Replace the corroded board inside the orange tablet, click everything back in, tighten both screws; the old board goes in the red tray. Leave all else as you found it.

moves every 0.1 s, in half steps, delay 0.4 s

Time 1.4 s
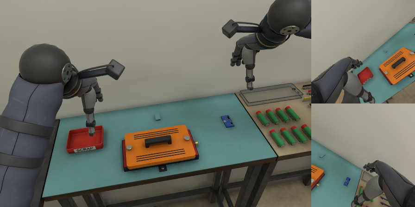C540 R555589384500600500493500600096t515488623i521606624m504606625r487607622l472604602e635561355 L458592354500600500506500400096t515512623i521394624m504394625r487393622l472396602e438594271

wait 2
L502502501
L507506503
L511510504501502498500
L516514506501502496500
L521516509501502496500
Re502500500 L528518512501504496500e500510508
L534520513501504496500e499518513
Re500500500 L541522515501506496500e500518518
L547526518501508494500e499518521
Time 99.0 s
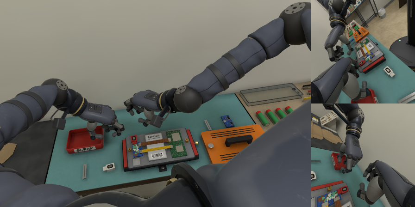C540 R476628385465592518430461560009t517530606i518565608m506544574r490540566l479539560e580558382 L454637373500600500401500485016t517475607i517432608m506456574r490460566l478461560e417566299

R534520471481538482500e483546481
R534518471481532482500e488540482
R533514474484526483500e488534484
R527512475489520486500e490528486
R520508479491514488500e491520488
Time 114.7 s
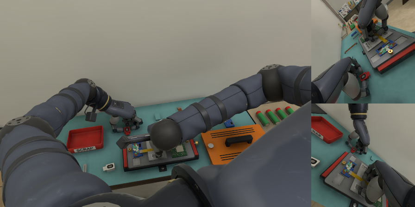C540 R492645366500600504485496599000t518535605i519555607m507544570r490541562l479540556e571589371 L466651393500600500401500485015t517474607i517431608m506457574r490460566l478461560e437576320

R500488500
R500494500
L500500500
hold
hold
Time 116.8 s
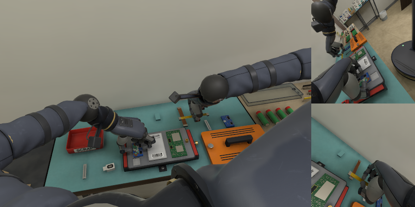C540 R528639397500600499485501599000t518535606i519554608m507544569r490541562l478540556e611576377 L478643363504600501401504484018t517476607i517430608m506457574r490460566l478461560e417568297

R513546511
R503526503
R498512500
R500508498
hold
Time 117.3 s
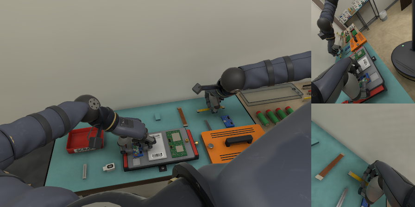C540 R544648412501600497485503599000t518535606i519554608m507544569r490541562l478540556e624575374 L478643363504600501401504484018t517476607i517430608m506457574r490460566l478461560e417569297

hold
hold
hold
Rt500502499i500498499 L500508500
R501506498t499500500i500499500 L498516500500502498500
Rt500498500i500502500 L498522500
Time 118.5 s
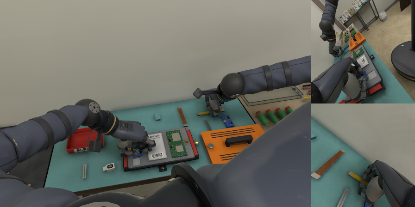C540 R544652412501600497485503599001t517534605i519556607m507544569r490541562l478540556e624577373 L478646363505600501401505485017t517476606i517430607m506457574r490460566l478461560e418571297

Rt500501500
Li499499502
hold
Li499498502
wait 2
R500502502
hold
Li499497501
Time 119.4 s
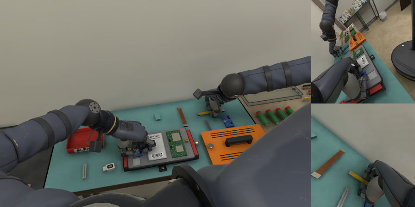C540 R545652412501600497485503599004t517532606i519559607m507544569r490541562l478540556e623577373 L478646363505600501401505485017t517476606i517431608m506457574r490460566l478461560e418571297

hold
Lt499501501
R500494502t500492500i498512501m500500502r500500502l500500501 Lt500495501i500504501
R500478502t500491501i498515501m500500504l500499502
R500466500500484500500i498510500r500499503l501499503 Lt501496500i501505500
R503462495500456500500t500498500i500501499m499500503r500500502 Lt500502500
R511462487500436500500r500500502e554456487 Lt500498499i501504498r500500499l501499499
R519464475500430502500l500500501e561450481 L501508498t500494498i501507497m500500497r500500497l501499497
R524470463500430502500e562454475 Lt500490497i501509496
R529480456500428502500e557458472 Lm500500497r500500497l501500497
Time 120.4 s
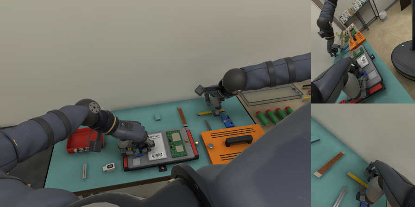C540 R545647412501600497476503597019t517524607i516572608m507544573r490540564l479539558e625575373 L478646363505600501401505485014t517474606i517433608m506457574r490460566l478461560e418571297

R533496455500428502500e545462475 Lm500500497r500500497
R531510458499430502500e531468482 Lm500500497r500500497l500500498
R526520463499434502500e517472492
R519526475500440502500e502480501 Lm500500497r500500497l500500498
R515528484500444502500e497500503
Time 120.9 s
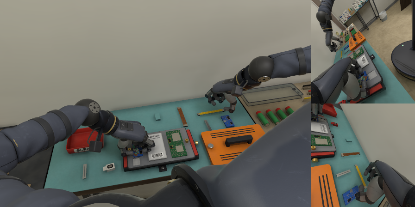C540 R551640404502600499423502563018t517524606i517570607m506543574r490541566l479539559e640563368 L478646363505600501401505485014t517474606i517433608m506457570r490460562l479460556e417571297

R510526489498442500500e494524501 Lm500500497r500499497l500499498
R506524492498438500500
R501516498500452502500 Lm500499498l500499498
R498506500500476502500
Lm500499499r499499499l500499499
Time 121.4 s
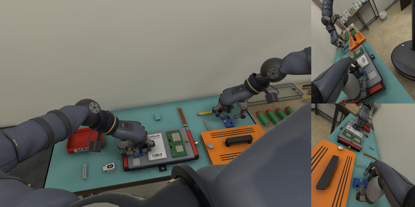C540 R557645396501600500401501512018t517524606i517570607m506543574r490541566l479539559e644558366 L478646363505600501401505485014t517474606i517433608m506457566r490460559l479460553e418571297

hold
R500502500
Lm500499499r500498499
hold
hold
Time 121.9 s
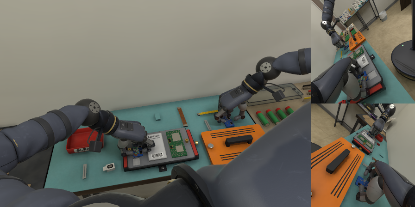C540 R557648395500600500401500484018t517524606i517570607m506543574r490541566l479539559e641564367 L478646363505600501401505485015t517474606i517433608m506455563r490459556l478458551e417571297

R500512498 L501500498
R500522498 L501492498
R500520498 L502484500
R500510498 L502478500t501490496i502511495e496482501
R501504498 L500478498
L494480499
L472482511
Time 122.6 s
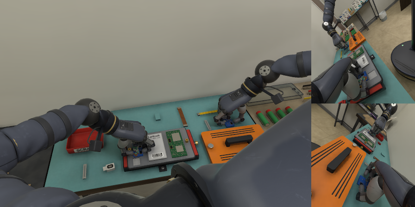C540 R557650395500600500401500484018t517524606i517570607m506543574r490541566l479539559e641565367 L478646363505600500401505485015t517474607i517433608m506454562r490457556l478458551e417571297

L442484522
L417490530
L404498535
L398502537e507500513
L398500539
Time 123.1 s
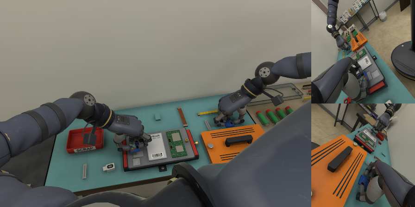C540 R557652395500600500401500484018t517524606i517570607m506543574r490541566l479539559e640566367 L474640365505600501401505485015t518474607i517434608m506454562r490457556l478458551e416568297

L396500539
L402502536
L423512529
L447522521
L474518510
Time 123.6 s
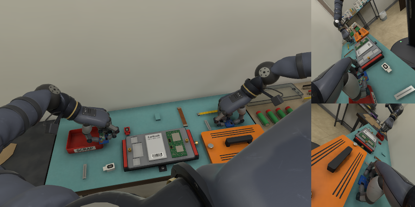C540 R557652395500600500401500484018t517524606i517570607m506543574r490541566l479539559e640566367 L448639374505600501401505485015t518474607i517434608m506454562r490457556l478458551e417568299

hold
hold
hold
hold
hold
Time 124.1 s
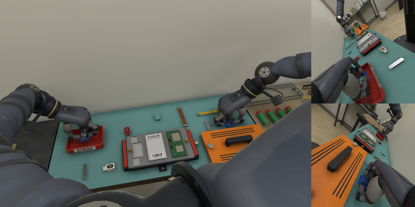C540 R557652395500600500401500484018t517524606i517570607m506543574r490541566l479539559e640566367 L433642380505600500401505485015t518474607i517434608m506455562r490457556l478458551e424572308

hold
R500498498
hold
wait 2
R500502500t500504500i500495500 L500514500
L500528500
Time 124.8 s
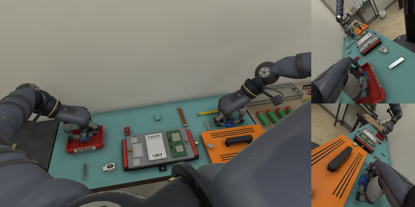C540 R557652395500600500401500484018t517524606i517570607m506543574r490541566l479539559e640566367 L433642380505600501401505485015t518474607i517434608m506455562r490457556l478458551e424571308

Rt500502500i501495500 L500534500
Rt500499500i500499500 L500532500
Rt500503498i501496498m500500499r500500499l500500499 L500524498
Rm501500497r500500497l500500497 L500514500
Rt500503499i500497499
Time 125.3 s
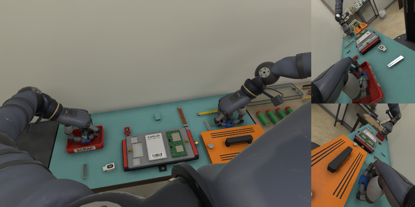C540 R557652395500600500401500484014t517526606i517567608m506543574r490541566l479539559e640566367 L433645380505600500401505485015t518474607i517434608m506455562r490457556l478458551e425573309

Rt500504499i500495499m500500497r500500497l501500497
Rt500505498i501494498m500500497r500500497l501501498
R500500500t500506498i501493498m500500497
Rm500500497r499501498l500501498
Rt500507497i501492497r499501498
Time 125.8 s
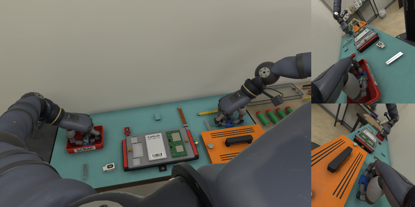C540 R557652395500600500401500484014t517526606i517567608m507543571r490540563l478539557e640566367 L433650380505600501401505485015t518474607i517434608m506455562r490457556l478458551e428576310

R500494500t501508497m500501498l500501498
R500488500t501509497i502491496m500501498r500501498
R500486500
R498482499t501510496i502490496m500500498r500501498l500500498
R485464495
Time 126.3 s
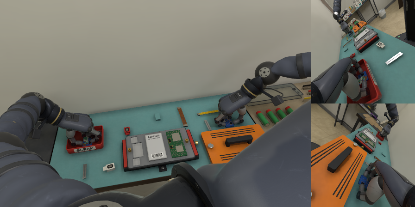C540 R557652395500600500401500484014t517526607i517567608m506544567r490541559l479541554e640566367 L433650380505600501401505485015t518474607i517434608m506455562r490457556l478458551e428576310

R466448487
R439454476e475476523
R416470467e454482533
R405486463e437490540
R402494462e429496539 Le498494500
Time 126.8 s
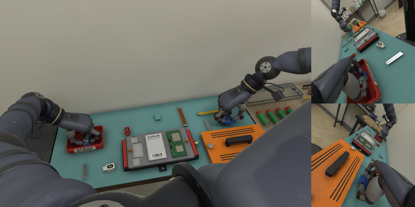C540 R555645394500600500401500484014t518526607i518566608m506544564r490542557l478541551e641563367 L433650380505600500401505485015t518474607i517434608m506455562r490457556l478458551e428576310

R402498462e422496537
R402500462
R403500463
R402500462
R402500462e406504518
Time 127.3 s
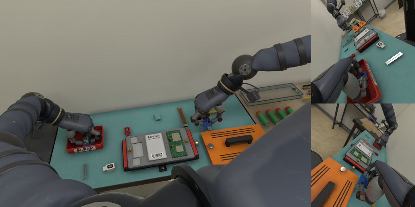C540 R532639385500600500401500484014t518526607i518566608m506544564r490542557l478541551e628560375 L433650380505600500401505485015t518474607i517434608m506455562r490457556l478458551e427576310

R402500462e404504512 Lt499490496
R403498463e405508506
R402500462e405512500
R405502463e404512494
R409506464e411514488 L500502500
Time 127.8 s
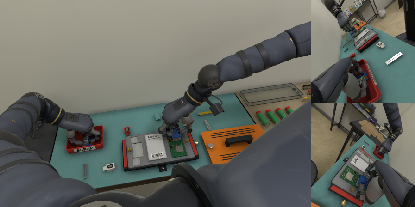C540 R506639374501600500401501484014t518526607i518566608m506544564r490542557l478541551e605560382 L433650380505600500401505485015t518474607i517434608m506455562r490457556l478458551e428575310

R432518473e431522486
R457528483e458524487
R482522494e480516492
R496510501
hold
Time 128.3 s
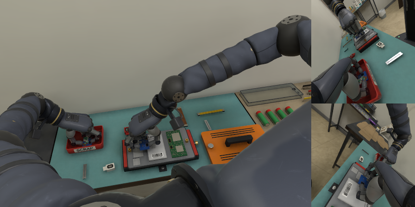C540 R481641364501600500401501484014t518526607i518566608m506544564r490542557l478541551e580563382 L432650380505600501401505485015t517474607i517433608m506455562r490457556l478458551e427575310

hold
hold
hold
hold
R500502500496500499500 Lt500495498i501506498
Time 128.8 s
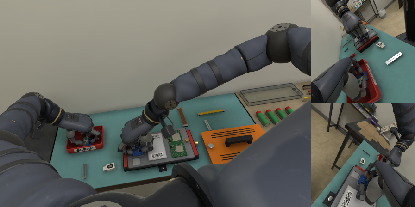C540 R477644363500600500401500484014t518526607i518566608m506544564r490542557l478541551e574566380 L432650380505600501401505485015t517474607i517433608m506455562r490457556l478458551e428575310

R502504500493500497500 L500504500t500499500i500501500
R502506500 Lt500502500i500498500
R500508502498500499500 Lt500503500i500497500
R499508502 L500488500
R500506500 L500470500t500501500
R501506498 L500460500m500501505r500501502l500501501
L504462501t500499500m500502507r500502506l501502505
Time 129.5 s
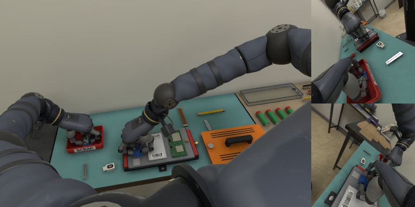C540 R478645363501600497401501484014t518526607i518566608m506544564r490542557l478541551e574567380 L432650380505600501401505485015t517474607i517433608m506455562r490457556l478458551e428575311

L523464509i500500499m500502507r500501505l500501504
R500502500 L545468518500498502500m500500506r500501503l500501503
L566480527m500500505r500502504l501502503
L578492533500500502500l501501503e514488523
L586498535499500502500
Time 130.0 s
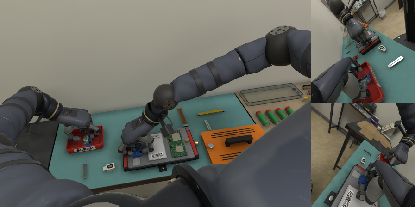C540 R477646363502600497401501484014t518526607i518567608m506544564r490542557l478541551e573568379 L433644380505600501401505485018t517476607i517430608m506456567r490458558l478460553e425572308

L586502535r500500502l500500501
L582514534500500502500l500500501
L573526530500498502500r500499501l500500501
L552534520500498502500r500499501
L529536512500500502500
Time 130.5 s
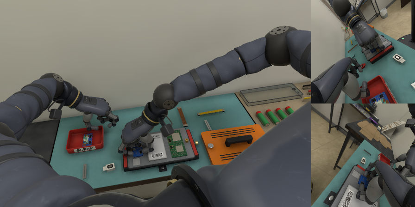C540 R477646363502600497401501484014t518526607i518567608m506544564r490542557l478541551e573568379 L450639387502600500401502484017t517476607i517430608m506457574r490461564l479461558e426569312

L509524504
L500510500
hold
L500500500
hold
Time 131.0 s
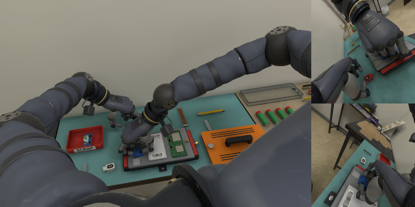C540 R477646363502600497401501484014t518526607i518567608m506544564r490542557l478541551e573568379 L466646393500600500401500484017t517475607i517430608m506457574r490460566l478461559e435573319

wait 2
Rt500505498i500495498 L500510500t500498499i500502499
Rt500501500i500499500 L500520498t500496499i500504499m500500498r500500498l501499499
Rt500498500i500502500 L500520498t500498500i500501500m499500500r500500499l501500500
R500504500t500497500i500503500 L500512500t500496499i500503499m500500499r500500498l500500499
L500506500t500501501i500499501m500500501r500500501l500500501
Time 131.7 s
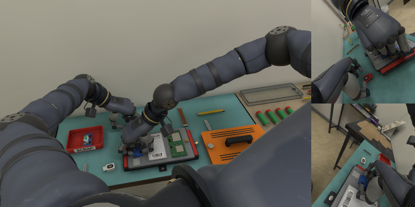C540 R477646363502600497401501484014t518526607i518567608m506544564r490542557l478541551e573568379 L466647394500600500401500484017t517475607i517430608m506457574r490460566l478461559e435574319

R502500500
R502492500t500498501
R502484500
R500484500t500500501m500499503r500500502l500499501 L500500500t500501500
Rt500501500m500500506r500499504l501497503
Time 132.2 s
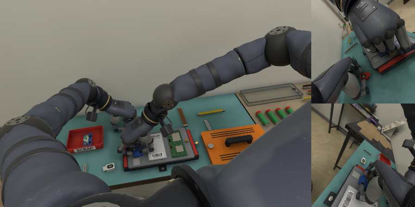C540 R477646363502600497401501484017t518525606i518569608m506544564r490542557l478541551e573568379 L466651393500600500401500484011t517472606i517434607m506457573r490460565l479461558e437576320

Rm500499507r500499503l501499505
Rt499501499m500500506r500497504l501500504
R500500502500504500500t500504499i500495499m500500505r500499506l500500505
R501502506500524500500t500510499i500494499e510512500
R500502510502548501500t500509500
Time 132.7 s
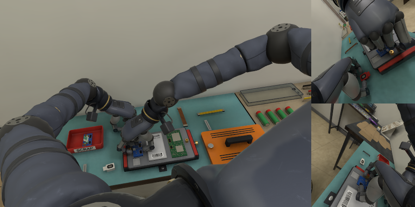C540 R477643363502600497401501484018t518523607i517570608m506544567r490542559l478540552e574567380 L466651393500600500401500484014t517474607i517432608m506457574r490460566l479461560e437576320

R501502512504562501500t500502500i501495500
R500498516504566501500i500495500
R497500515504566499500t500499500i500496500
R496500511504560499500t500502500
R499504504502538500500t500501500
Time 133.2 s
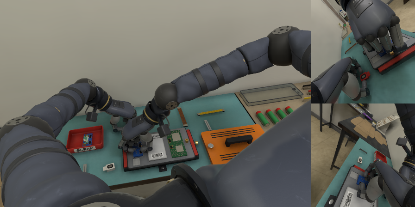C540 R478644364501600497400501502007t517532606i518564607m506543574r490540566l478539559e576569380 L466651394500600500401500484015t517474607i517432608m506457574r490460566l479461560e437576320

R500510500t501502499i501497499m500500499r500500499
R500516500t500502500i500500501m499500500r500500501
R500520500t500502499i500498499r500500499
R502520500500500500500t500501500i500502501m500500501r500500501
R502524500i499502501
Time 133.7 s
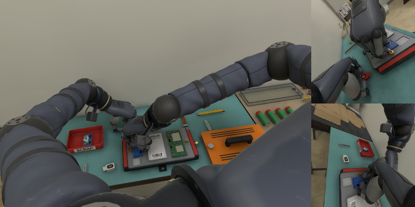C540 R477644367500600500413500550004t517532606i518560608m506544574r490540566l478539559e575577377 L466651393500600500401500484015t517474607i517432608m506457574r490460566l479461560e437576320

R502524500i499502502
Rt500499502i499503502
R502512501t500501501i500500501m500500499r500500499
R502502501t500503500i500498500m500500497r500500497l501501498
R500492502t501504499i501496500
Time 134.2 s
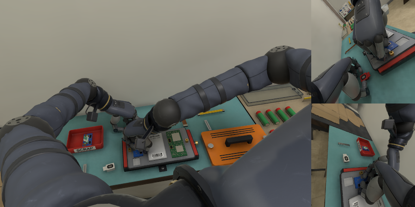C540 R477646367499600500415499552001t518535605i519558606m506543574r490540566l478539559e574579376 L467651393500600500401500484015t517474607i517432608m506457574r490460566l479461560e437576320

R502484500m500500497r500500497l501501497
R502480500t500497502i499503502m500500502r500500502l500500502
R502484500r500500502l500500502
R500490500
Rm500500501r500500501l500499501
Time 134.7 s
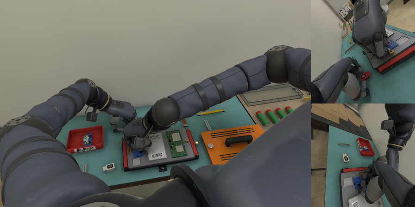C540 R477645368500600500415500552000t518538604i519556606m506543572r490540564l479540557e575579376 L466651394500600500401500484015t517474607i517432608m506457574r490460566l479461560e437576320

hold
hold
R524488515500512502500t500496500i500504500 Lt500496500i500504500
R553478533502524501500e544488512 L500502500t500495500i500505500
R578484549502528501500e569488514 Li501505500
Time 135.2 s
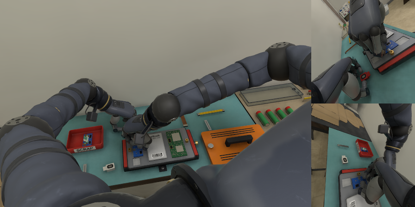C540 R477642368500600500415500552002t518534606i518559608m506543574r490540566l479539559e575577377 L466651394500600500401500484015t517474607i517432608m506457574r490460566l479461560e437576320

R588494557500528502500t500499500e578492510 Li501505500
R594502560500530500500e583498505 Lt501501500i501505500
R592500560502530500500e582496501 Lt501500498i500503498
R592500560502528500500e582494497 Lt501495497i501505497m500500497r500500497l500500497
R592500560502528501500e579490494 Lt500491496i501507496l501500497
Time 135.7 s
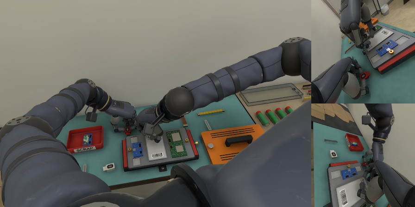C540 R489639375499600501424498565007t518531606i518563608m506543574r490540566l479539560e584576379 L466651394500600500401500484008t517470607i518437608m506457574r490460566l479461560e437576320

R594502560500528502500 Lm500500497r500500497
R594500560500528500500 L502498500t500491496i501510495m500500497r500500497l501499498
R592500560502528500500 Lm500500497l500500498
R590502559502528500500e562488483 L500498500i502510495m500500497r500500497l500500498
R590514557502530500500e556490483 L498494500m500500497r500500497l500500498e498492500
